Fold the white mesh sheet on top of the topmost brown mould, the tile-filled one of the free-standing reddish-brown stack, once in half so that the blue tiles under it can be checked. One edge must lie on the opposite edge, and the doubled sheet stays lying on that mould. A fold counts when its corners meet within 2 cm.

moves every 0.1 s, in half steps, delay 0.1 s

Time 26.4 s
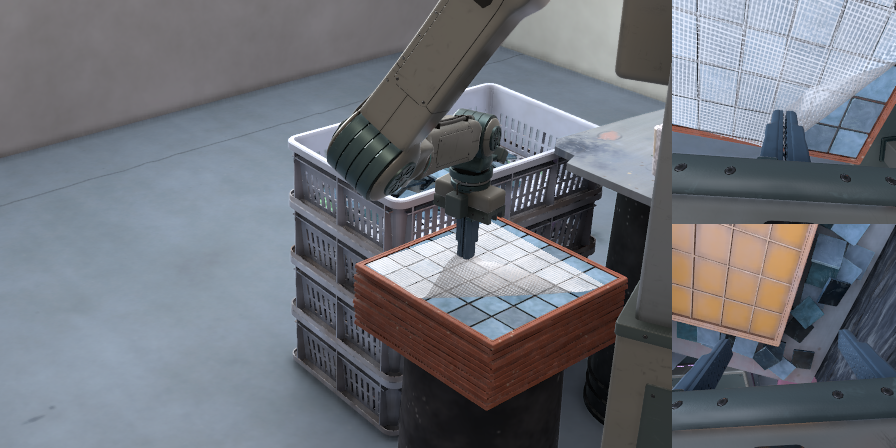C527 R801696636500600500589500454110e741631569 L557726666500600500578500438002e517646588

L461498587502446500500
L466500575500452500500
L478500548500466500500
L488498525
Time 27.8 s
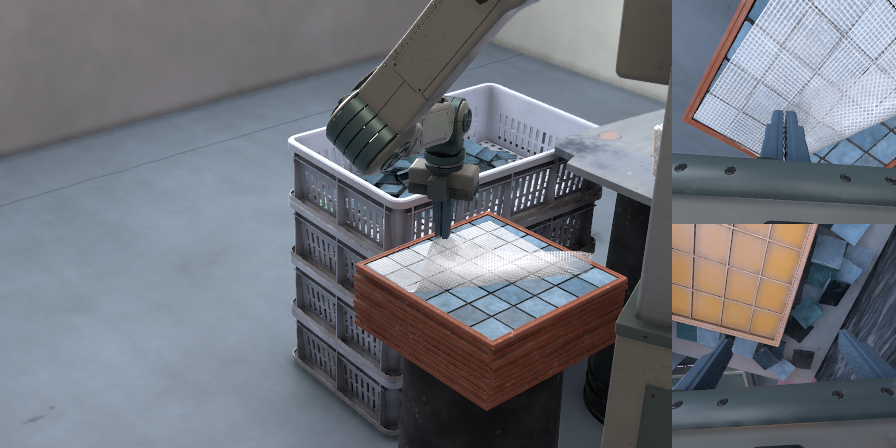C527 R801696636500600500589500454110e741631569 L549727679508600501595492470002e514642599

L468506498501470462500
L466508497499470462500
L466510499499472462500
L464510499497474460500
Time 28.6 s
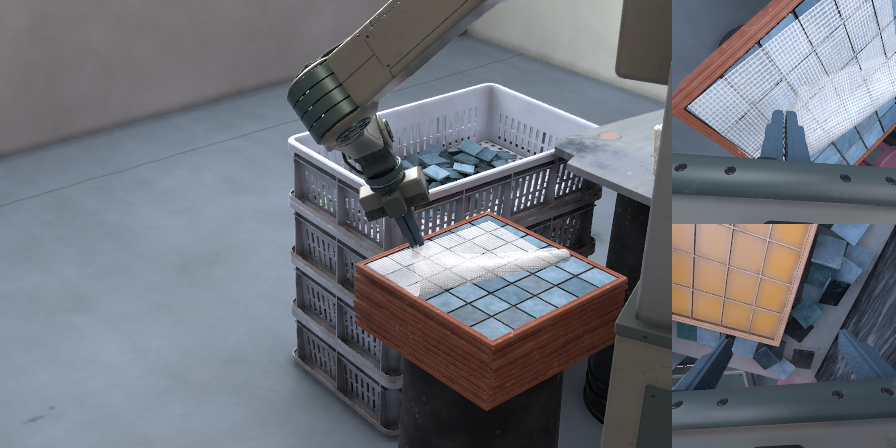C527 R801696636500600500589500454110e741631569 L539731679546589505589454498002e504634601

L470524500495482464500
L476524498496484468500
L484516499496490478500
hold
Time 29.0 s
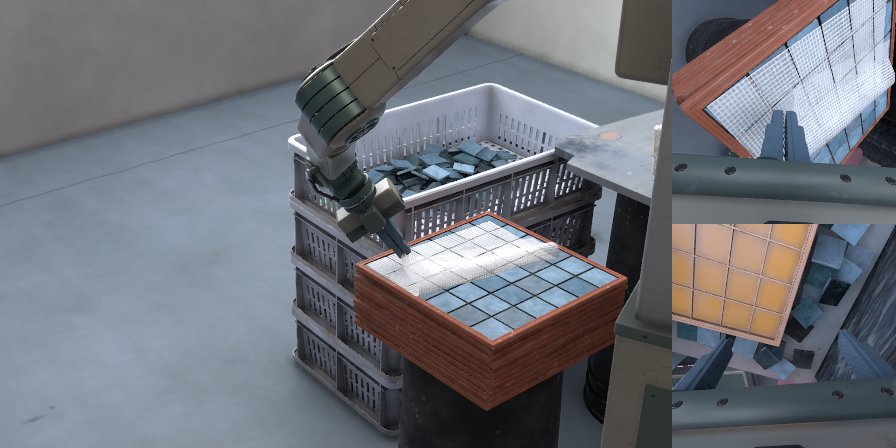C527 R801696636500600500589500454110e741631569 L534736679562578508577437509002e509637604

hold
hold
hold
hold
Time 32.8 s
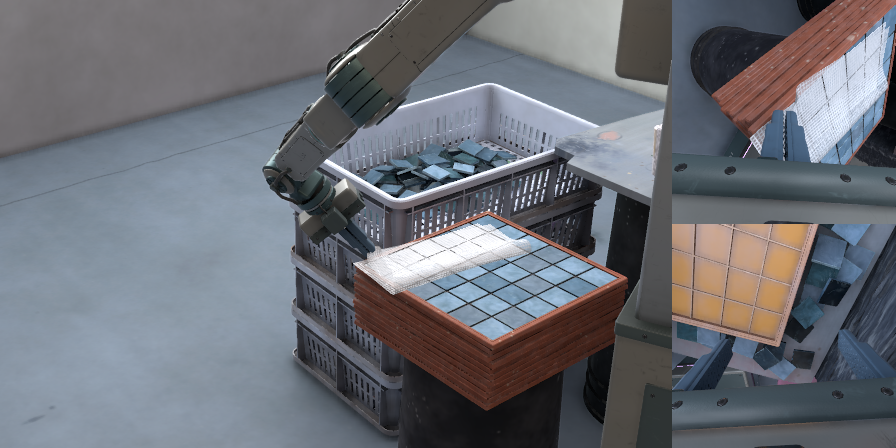C527 R801696636500600500589500454110e741631569 L520738684564577508576436510002e515636619

L498496472
L496496474
L496496476
L497496482
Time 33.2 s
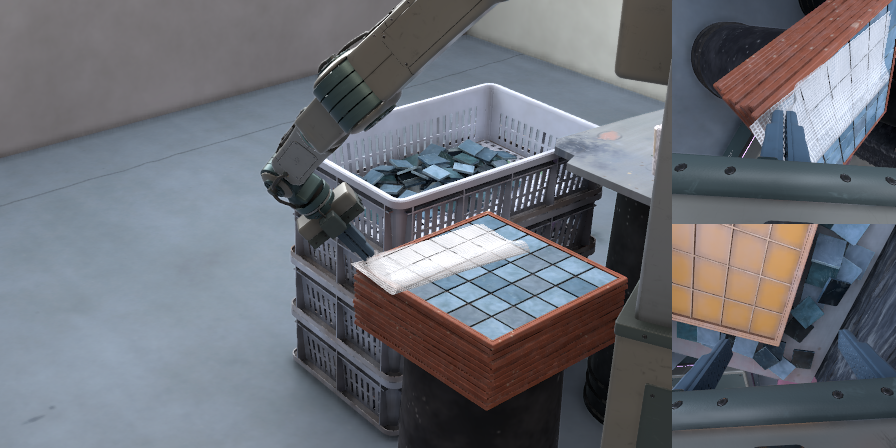C527 R801696636500600500589500454110e741631569 L519737681564577508576436509002e512636614

hold
hold
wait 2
L496496500
L494496502
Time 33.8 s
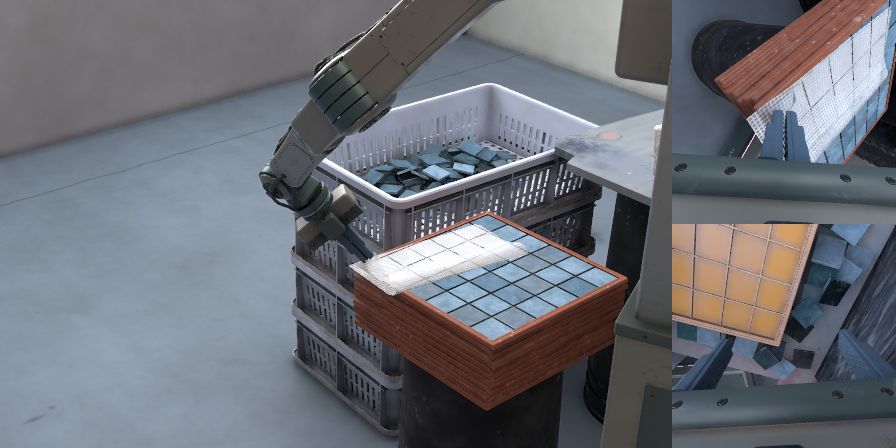C527 R801696636500600500589500454110e741631569 L519737680564577508576436510002e511636613

L492496505
L494496504500500500516
hold
L498496500
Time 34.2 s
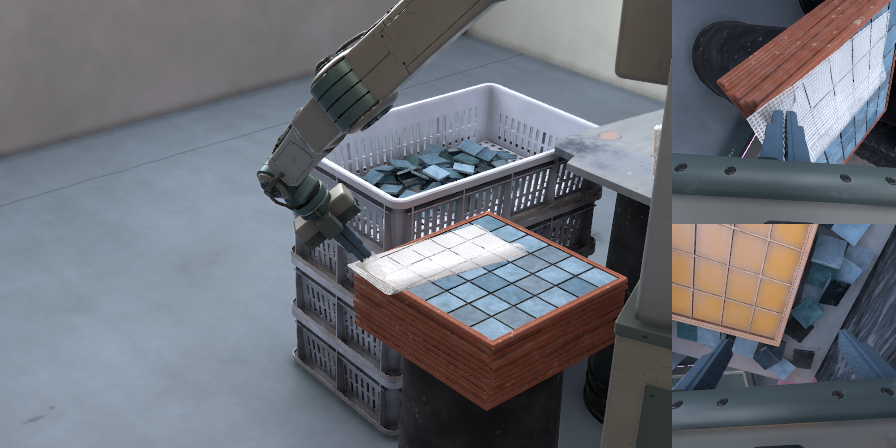C527 R801696636500600500589500454110e741631569 L518737681564577508576436510002e512635615

L498496498
hold
hold
hold
hold
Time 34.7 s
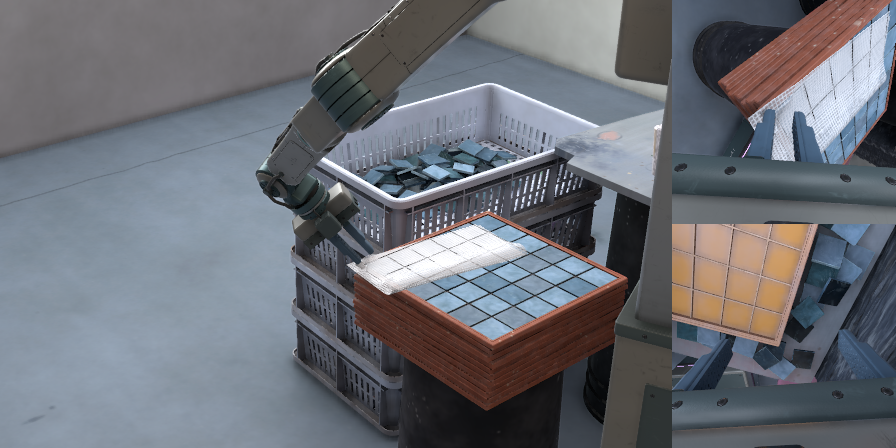C527 R801696636500600500589500454110e741631569 L518737681564577508576436510018e512635615

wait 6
L494492498
L488486497
L482478495
L480472496
L480466496
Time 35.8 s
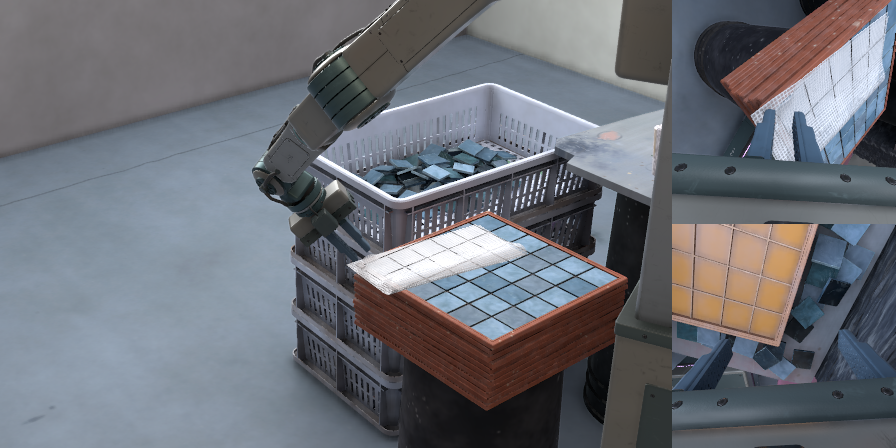C527 R801696636500600500589500454110e741631569 L515735680564577508576436510018e509634614

L482462497
L490472495
L494480496
hold
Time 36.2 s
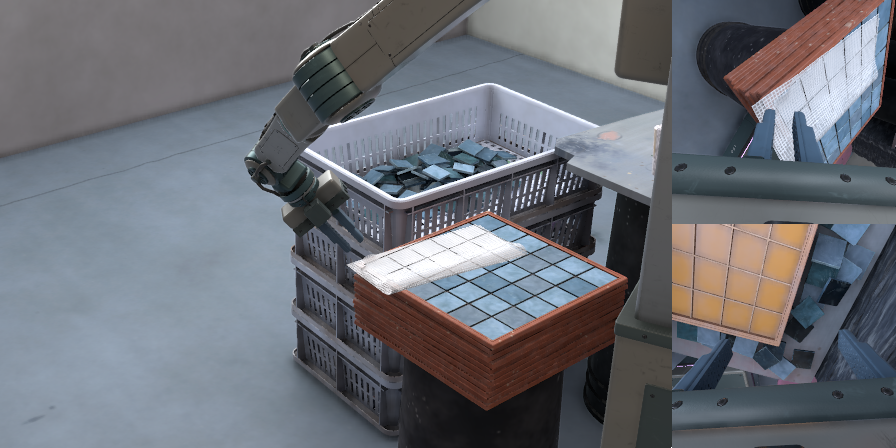C527 R801696636500600500589500454110e741631569 L513730680564577508576436510018e505631611

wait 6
L500498498
hold
hold
hold
L512498499497498514538
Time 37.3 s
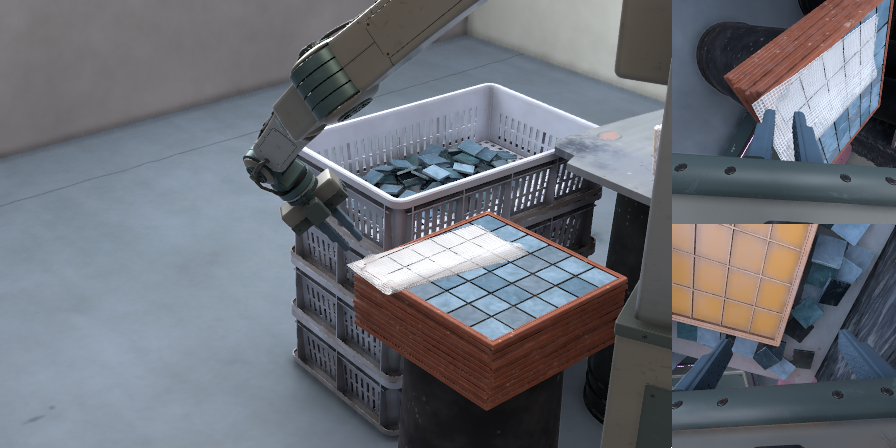C527 R801696636500600500589500454110e741631569 L513730680564577508576436510018e505631611

L524498502494498531500
L538496503493498545500
L549494506492498551500
L557494510492496555500
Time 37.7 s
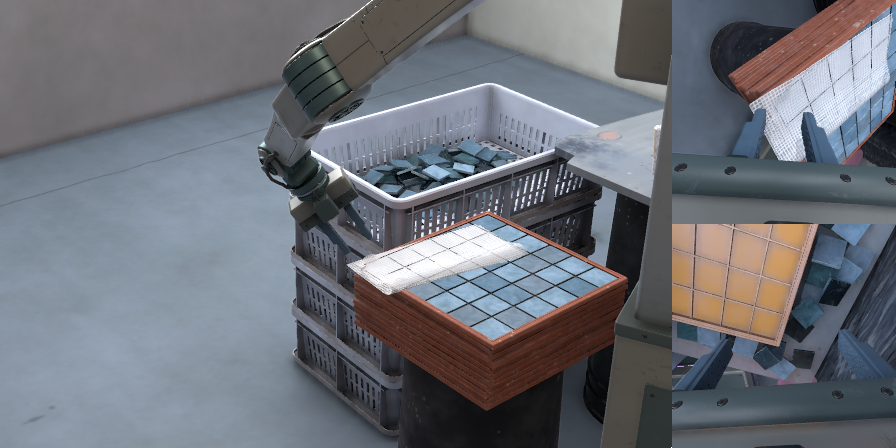C527 R801696636500600500589500454110e741631569 L517731681548588505587452513056e501629605

L563496511492496557500
L573500514494494557500
L580506518494494555500
L578516518496492550500
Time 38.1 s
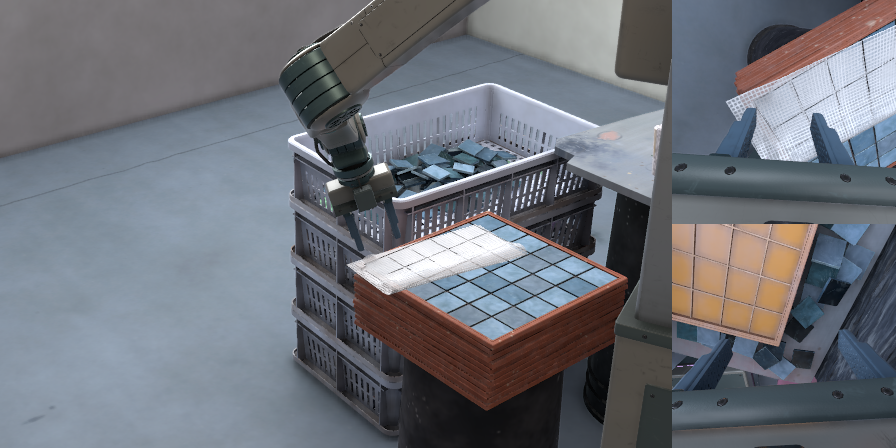C527 R801696636500600500589500454110e741631569 L527731682523597502596477515056e505634603

L569528517497492542500
L547538510498494528500
L527544506
L510542499
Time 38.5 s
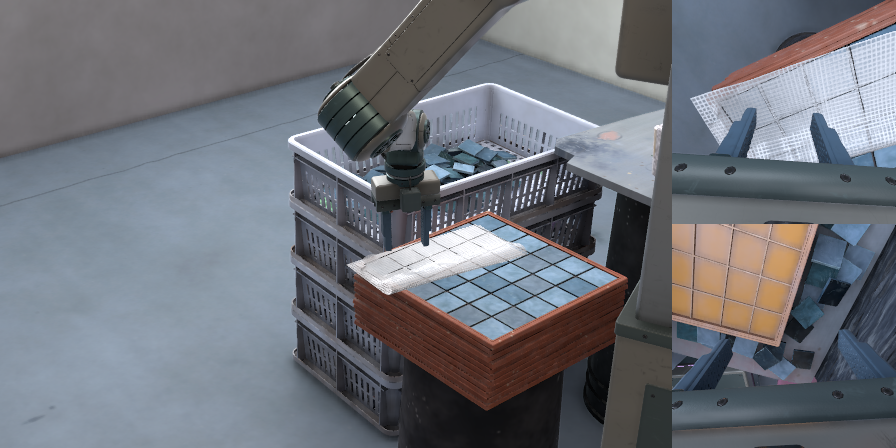C527 R801697636500600500589500454110e741631569 L537737685501600500598499520056e518644604

L502534498
L500520498
hold
hold
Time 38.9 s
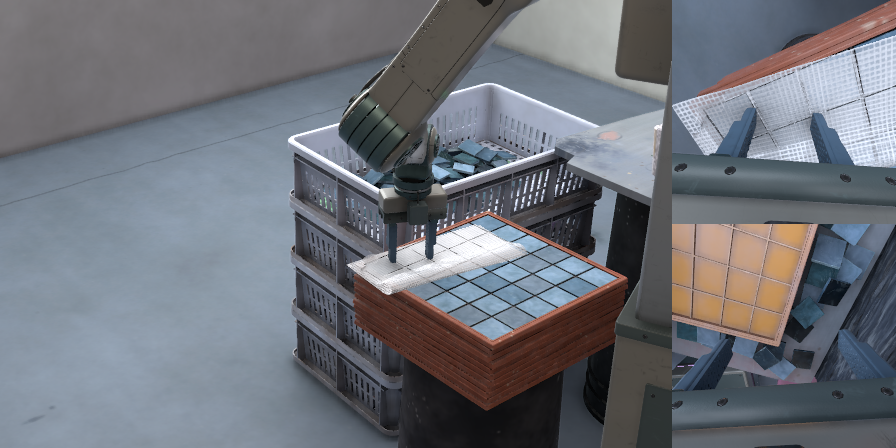C527 R801696636500600500589500454110e741632569 L538741685500600500598500520056e522646605

hold
hold
L510500501500498500500
L522500502500494500500
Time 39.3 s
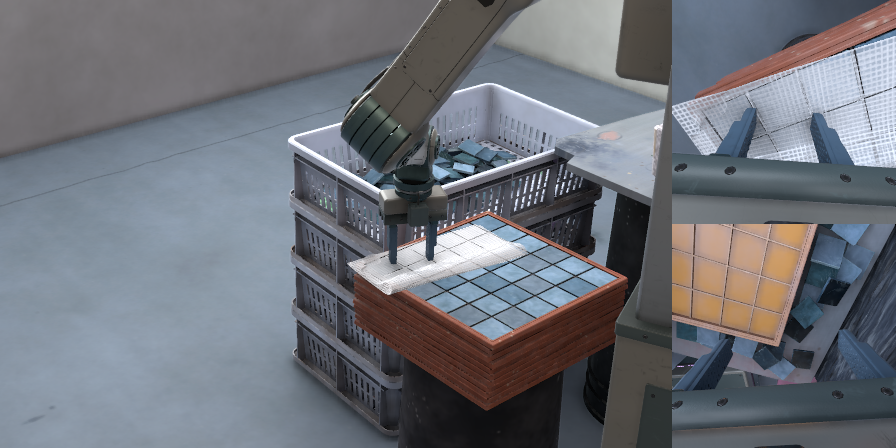C527 R801696636500600500589500454110e741631569 L538741685500600500598500520056e522646605

L534500503500492500500
L539500505500492500500
L541500507500490500500
L543500507500490500500
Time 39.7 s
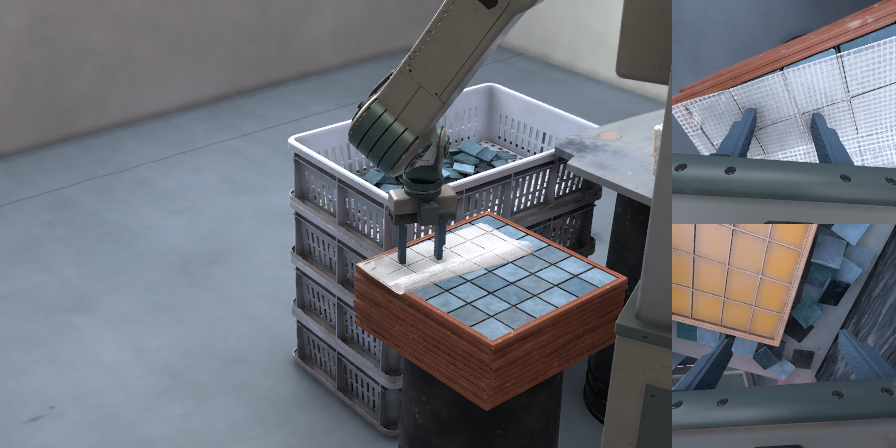C527 R801696636500600500589500454110e741631569 L544741686500600500597500524056e525648606

L540500505500490500500
L539500505500492500500
L528500504500494500500
L518498501
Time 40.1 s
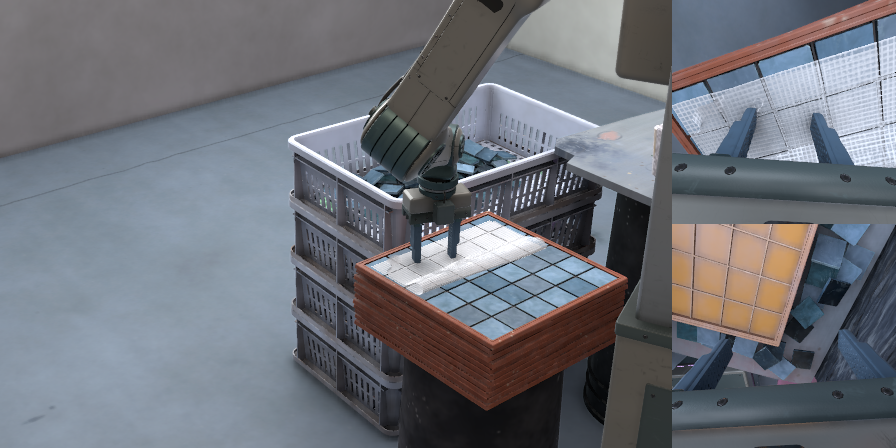C527 R801696636500600500589500454110e741631569 L550741687500600500596500529056e529650606

L506490500
L498480498
L482472495
L465466491500500500480
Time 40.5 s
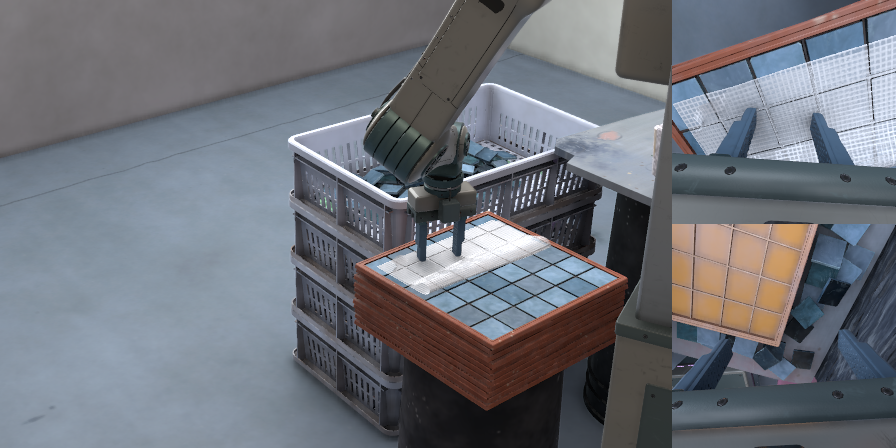C527 R801696636500600500589500454110e741632569 L549739687500600500596500529056e528649606

L441470485
L424476478
L420484478
L428490479
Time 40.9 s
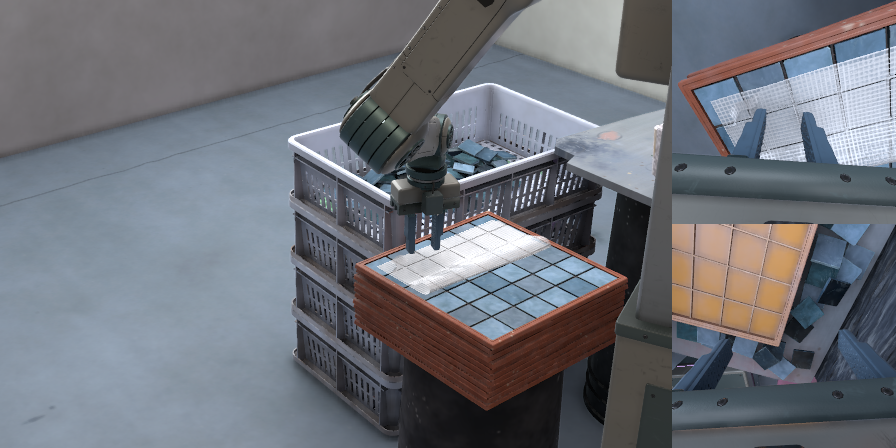C527 R801696636500600500589500454110e741632569 L538735684500600500596500529036e519644604

L451494486
hold
hold
hold
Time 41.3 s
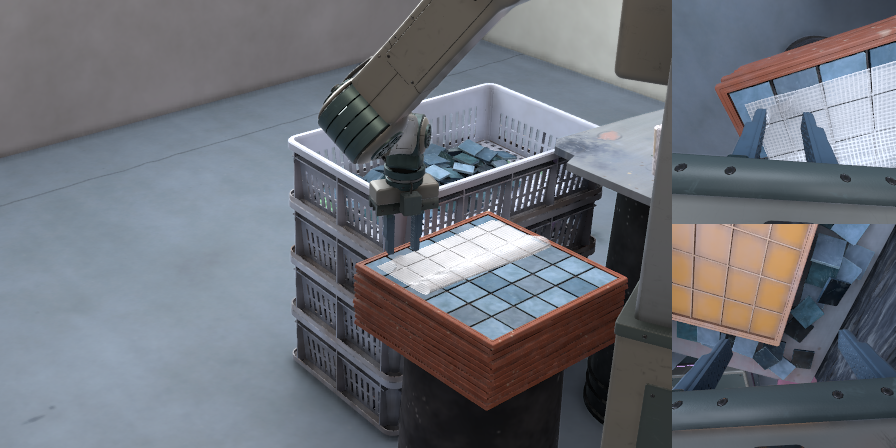C527 R801696636500600500589500454110e741631569 L533735682500600500596500529036e514642603

hold
L500498494500516500500
L501500488500532500500
L503502484502546500500
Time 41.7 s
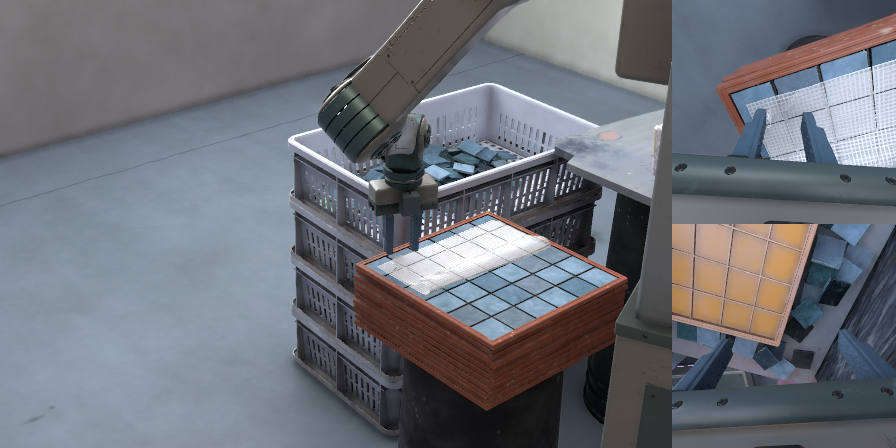C527 R801696636500600500589500454110e741631569 L533735682500600500597500523036e514641602

L505504484502552502500
L505510482500554502500
L503516482500554502500
L503522486500544500500
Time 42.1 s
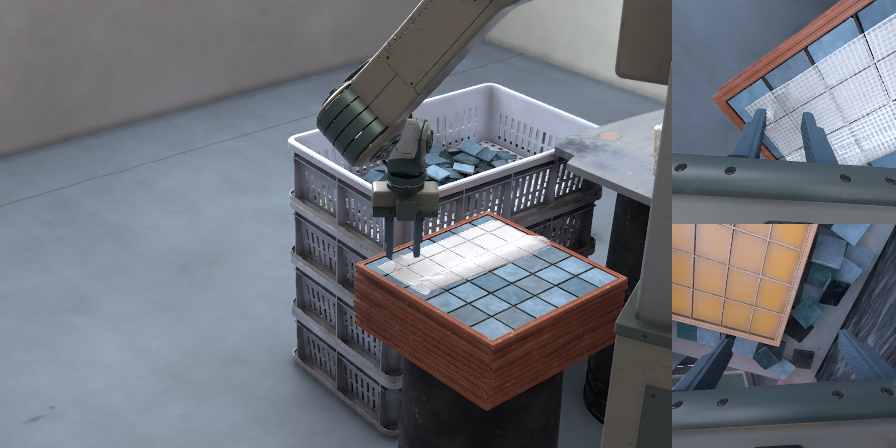C527 R801696636500600500589500454110e741631569 L534737679499600500600501491036e514642600

L501524490500532500500
L502524494500518500500
L502520496500510500500
L500514496
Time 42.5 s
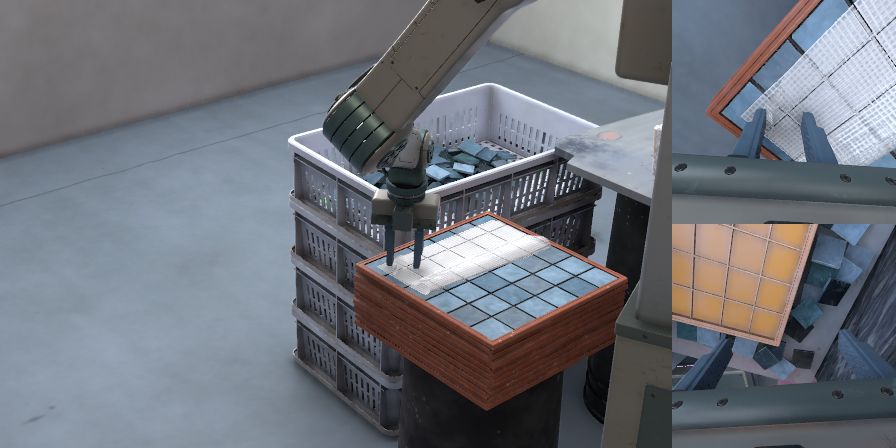C527 R801696636500600500589500454110e741631569 L534741678499600500598501480036e517644600

hold
L494504498
L490504501500500500512
L486504501
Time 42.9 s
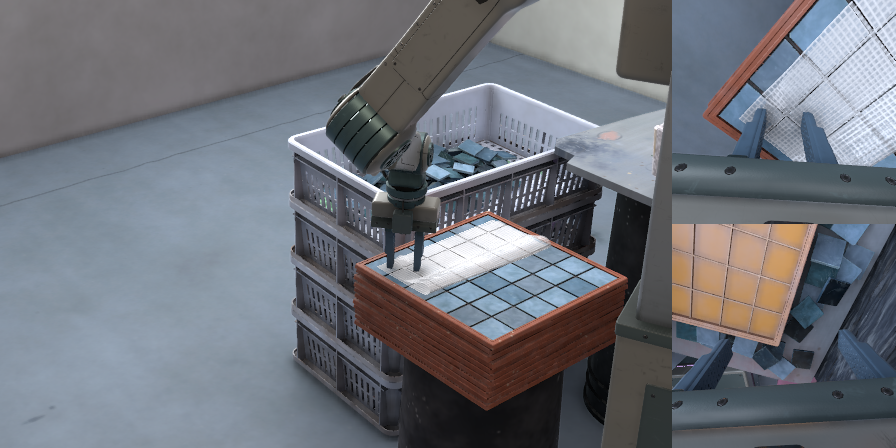C527 R801696636500600500589500454110e741631569 L534741678500600500598500479036e517644600

L484504501
L484504501
L484504501
hold
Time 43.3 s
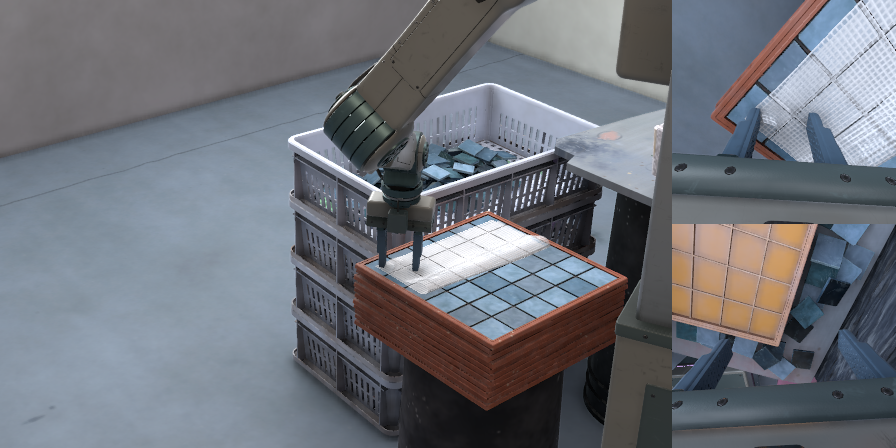C527 R801696636500600500589500454110e741631569 L532741679500600500598500479048e516643601

L492504499
hold
hold
L496496498
L498490498
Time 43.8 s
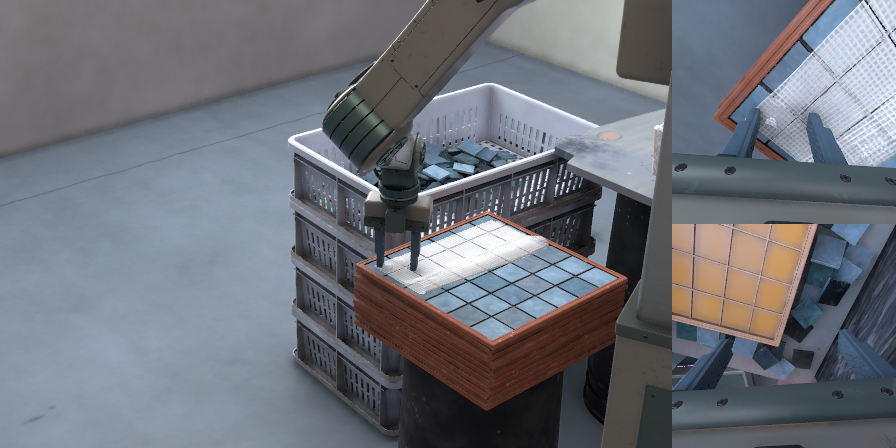C527 R801696636500600500589500454110e741631569 L531741679500600500598500479048e515643601

L500484496500496502500
L506478496500494502485
L508482493
L508488495500494500500
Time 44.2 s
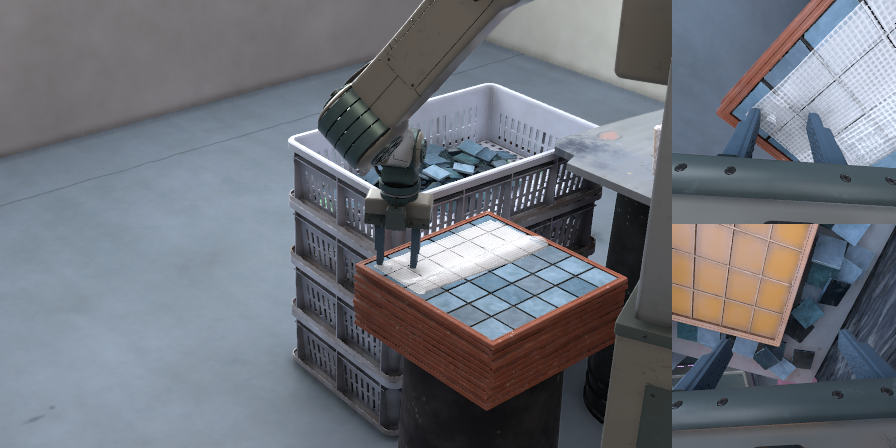C527 R801696636500600500589500454110e741631569 L532739678499600500598501482048e514642600

hold
hold
hold
hold
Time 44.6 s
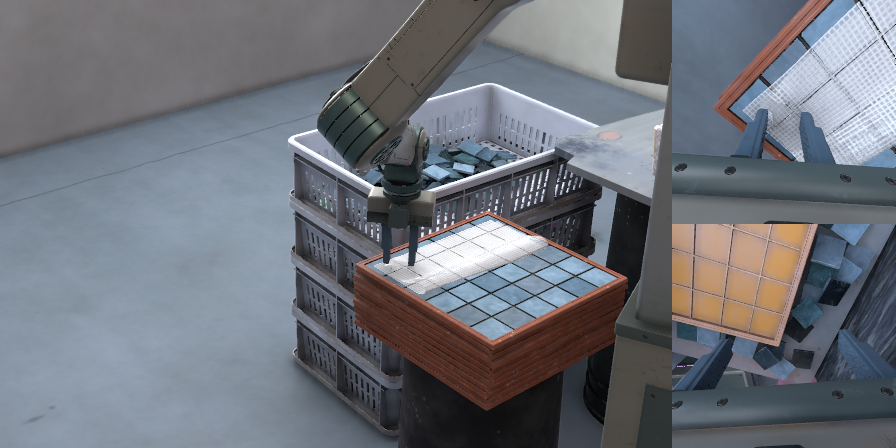C527 R801696636500600500589500454110e741631569 L532739678499600500599501483033e514642600

L500496498
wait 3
L500506498
L500512498
L500518500
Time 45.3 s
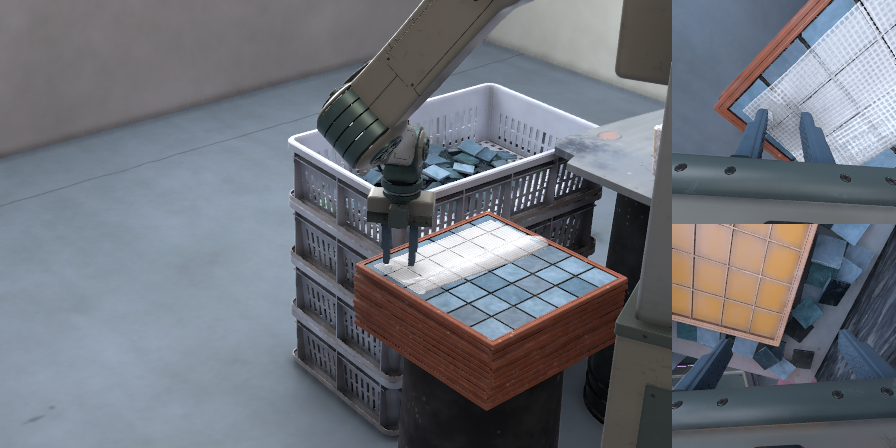C527 R801696636500600500589500454110e741631569 L532740678499600500599501483033e514642600

L500516500
L500512498
hold
L498504498
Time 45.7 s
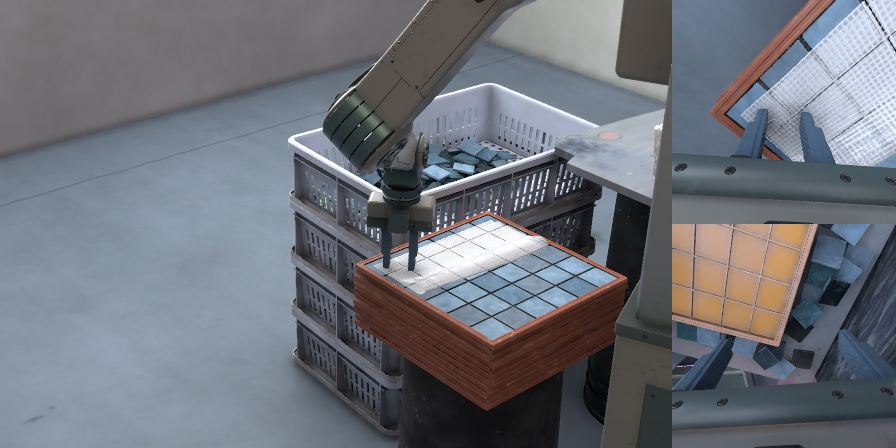C527 R801696636500600500589500454110e741631569 L532741678499600500599501483033e516643600

L494504498500500500509
L490504499
L486504499500500500517
L484504499
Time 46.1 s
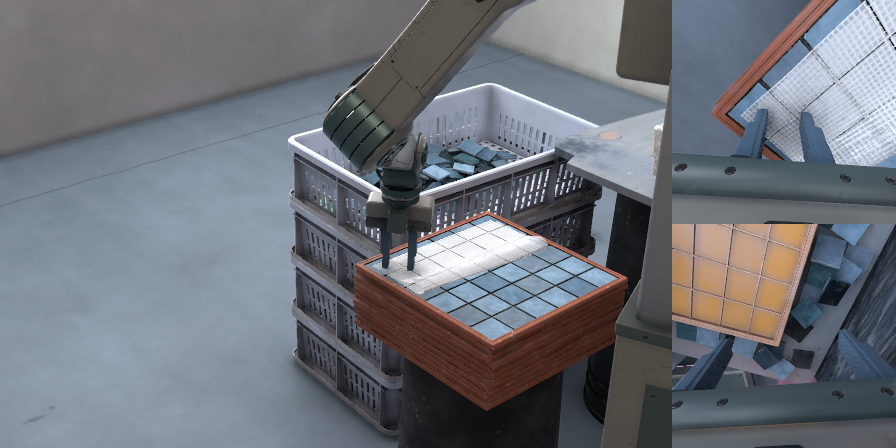C527 R801697636500600500589500454110e741631569 L532741679499600500599501483038e516643601

L484504499
hold
hold
hold
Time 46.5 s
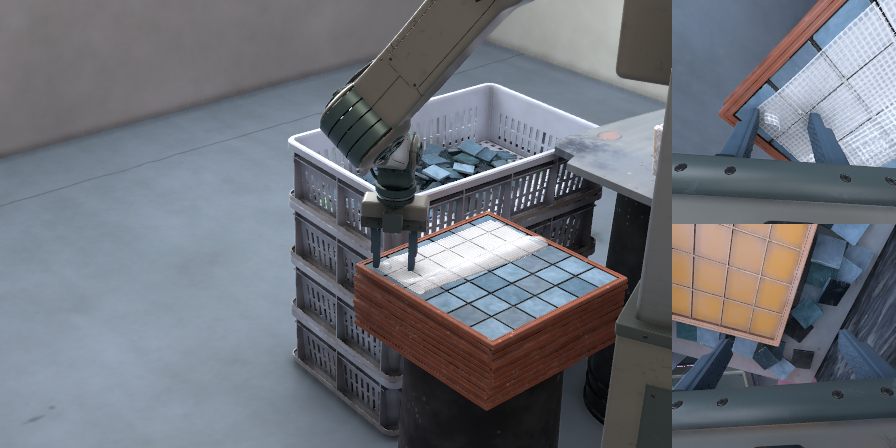C527 R801696636500600500589500454110e741631569 L530741679500600500599500483050e515642601

hold
L496496498
L498488498500498502500
L504480500500486504500
L514474501500472504464
L522478500500460504500
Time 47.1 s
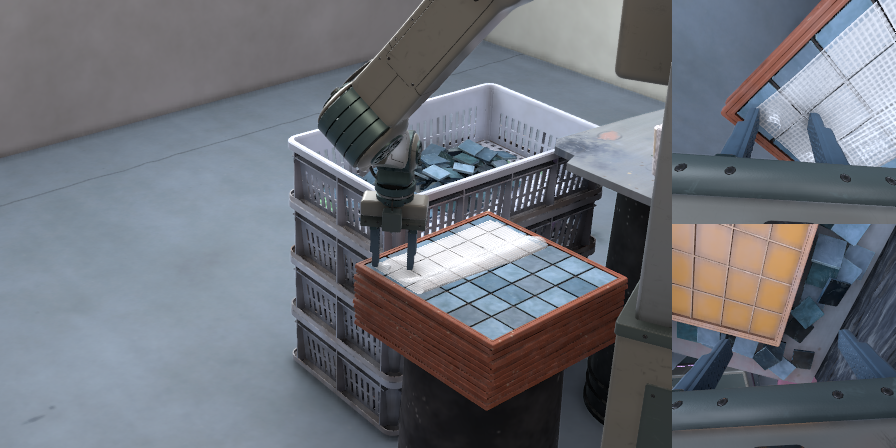C527 R801696636500600500589500454110e741631569 L530740679499600500599501487050e514642600

L528484502500456502500
L526494502500460502500
L518498501500470500500
L510504499500482500500
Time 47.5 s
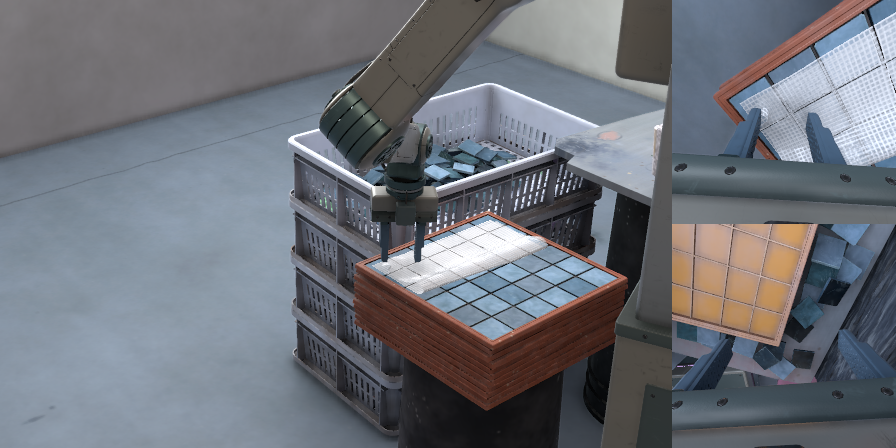C527 R801696636500600500589500454110e741631569 L534738679498600500600502509024e516643601

L506506500
L502510498
L502512500
L500514498
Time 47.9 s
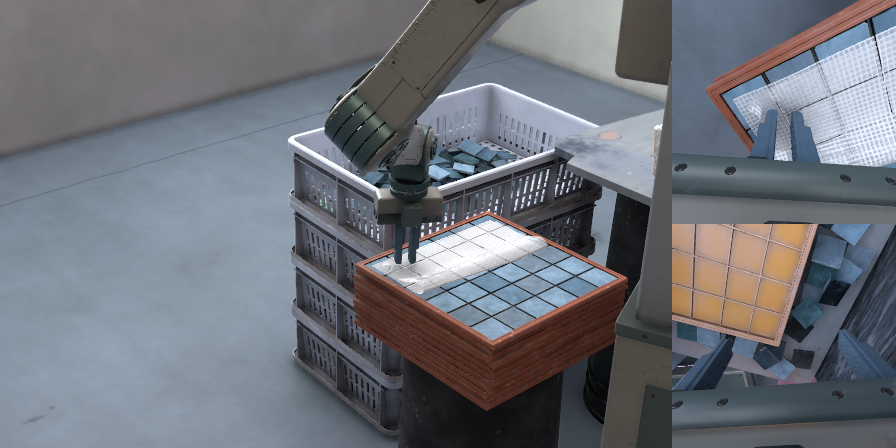C527 R801696636500600500589500454110e741631569 L535740679498600499599502514014e517644601

L500514500
hold
hold
L496502496
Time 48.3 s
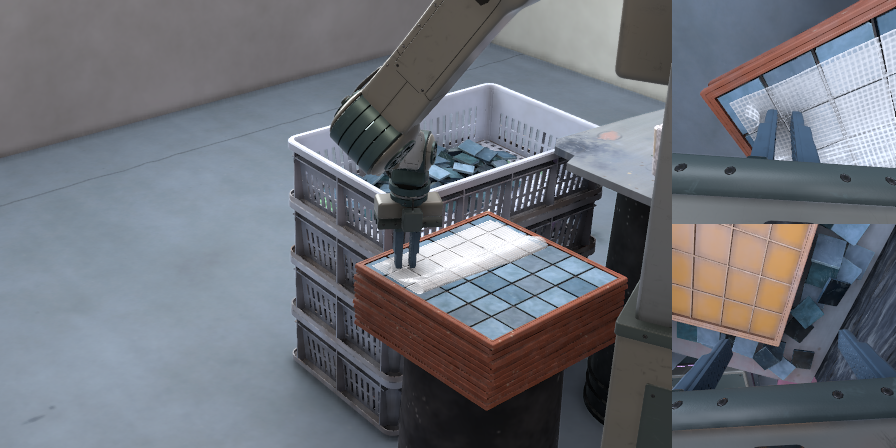C527 R801696636500600500589500454110e741631569 L535741680498600500599502514014e518645601

L492502497500500500509
L488502495
L486502495500500502516
L484502495
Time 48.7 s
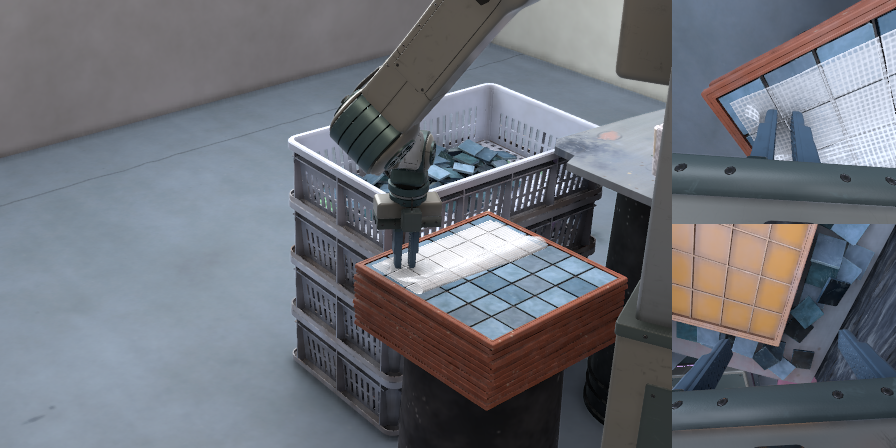C527 R801696636500600500589500454110e741631569 L534741679498600500599502514026e518644601

L486502495500500500508
L484502495
L484502495500500500506
hold
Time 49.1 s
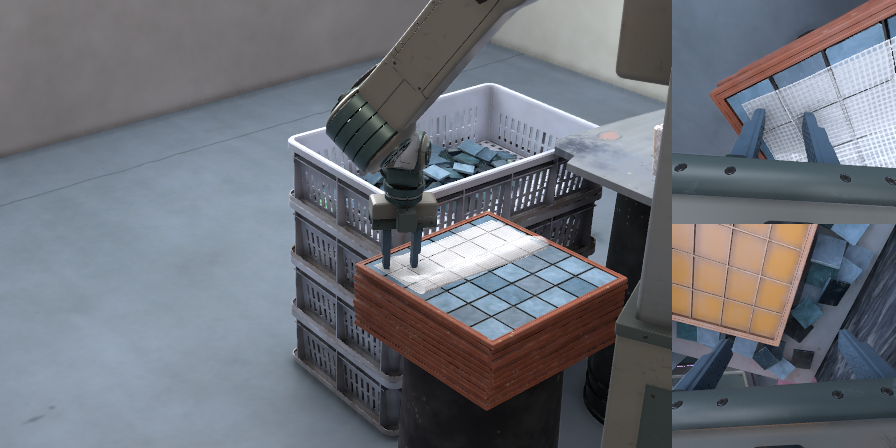C527 R801696636500600500589500454110e741631569 L532741679498600500599502514044e516643601

hold
hold
hold
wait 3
L498500496
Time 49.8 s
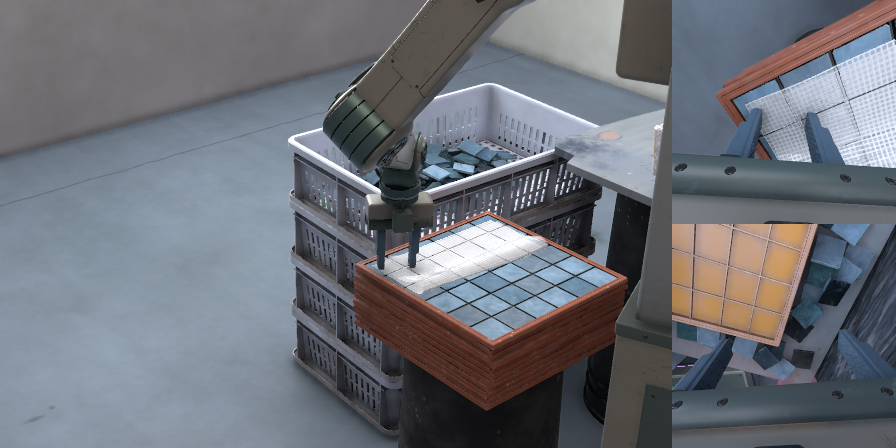C527 R801696636500600500589500454110e741631569 L531741679498600500599502514044e516643601

L498490496
L498478496
L494462498
L492450501500500500540
L484444503500500498540
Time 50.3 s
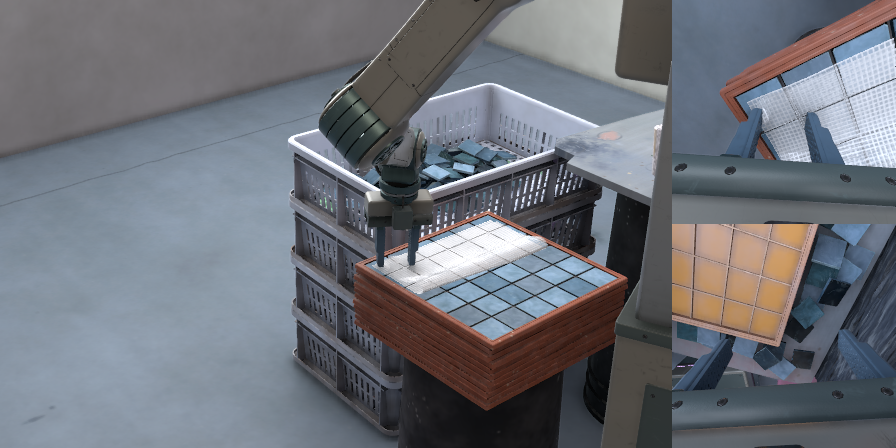C527 R801696636500600500589500454110e741631569 L531738679498600500599502514044e512641600

L482446503500500496540
L484460503500500496540
L490478501500500498527
hold
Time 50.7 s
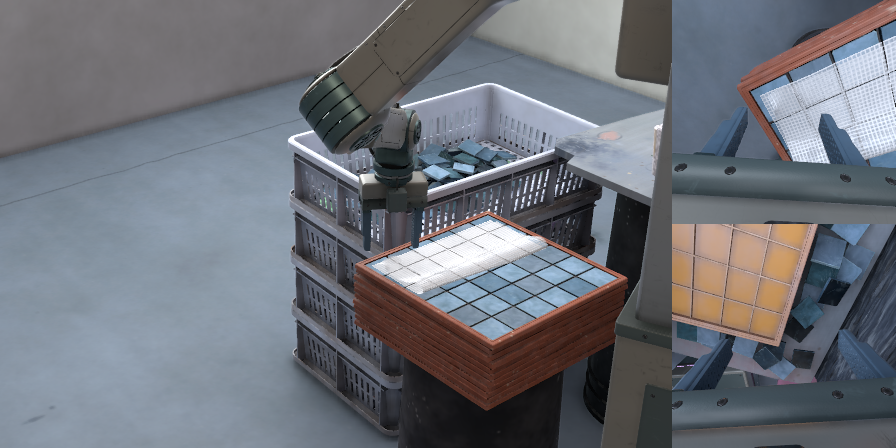C527 R801696636500600500589500454110e741631569 L528731680499600500599501514090e507636601

hold
hold
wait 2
L500478498500500500520
L500458500
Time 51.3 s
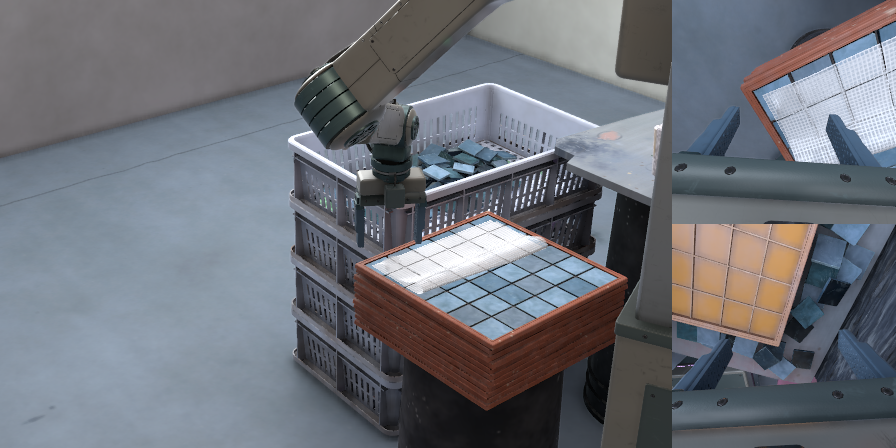C527 R801696636500600500589500454110e741631569 L528730680499600500599501514090e506636601

L498428500
L500406500
L500392498
L500390498
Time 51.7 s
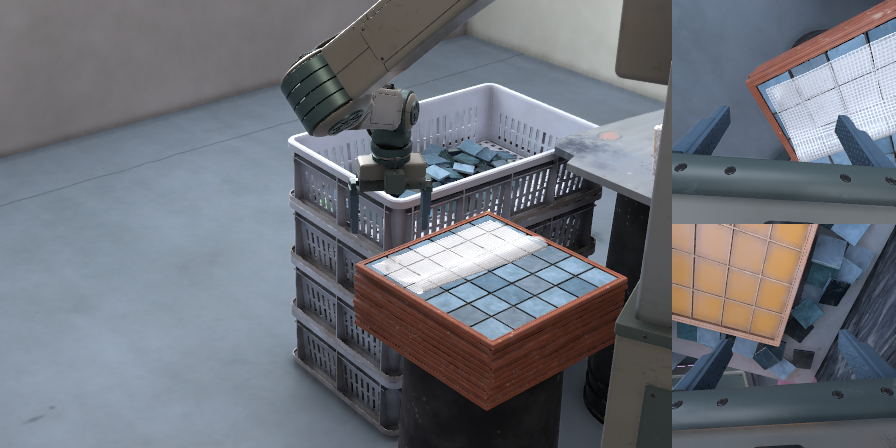C527 R801696636500600500589500454110e741631569 L528719680499600500599501514110e498627602

L502402496500500498500
L502420496
L502448496
hold
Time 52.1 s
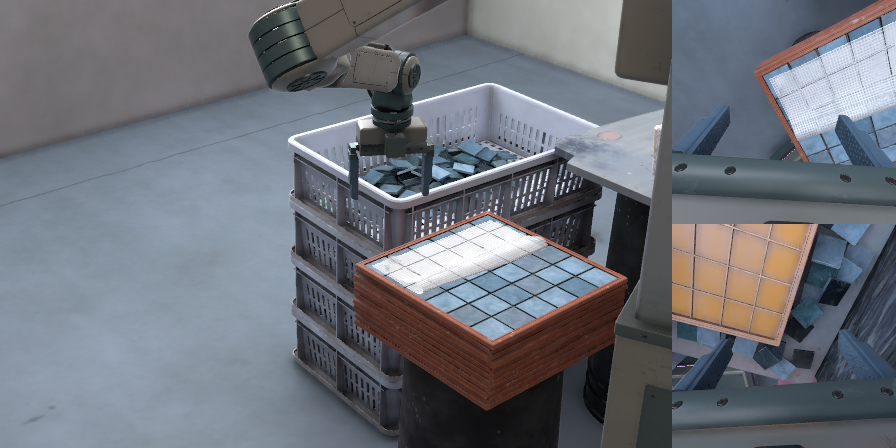C527 R801696636500600500589500454110e741631569 L528704680500600500599500514110e489613606

hold
hold
hold
hold
